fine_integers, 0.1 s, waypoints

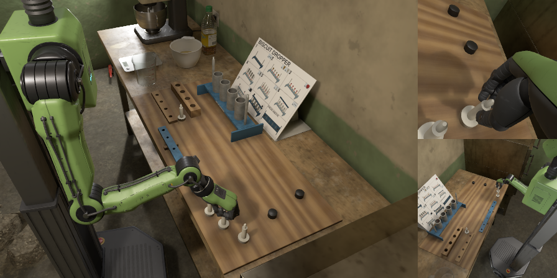R 465 -266 78, 0 0 -100, 93 -36 0, 12, tips 15 34 124, 24 62 125, 7 60 125, -10 40 66. Base. Camera 289 -889 969, 15 73 -66, 98 -20 0
46498,-26604,7766,-25867,-17818,17,1214,1540,3376,12437,2367,6155,12521,658,6025,12523,-994,4030,6616,0,0,0

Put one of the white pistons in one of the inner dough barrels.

46403,-26527,7778,-25891,-17813,30,0,1641,4663,11989,2261,5519,12318,558,5390,12227,-994,4030,6371,0,0,-7
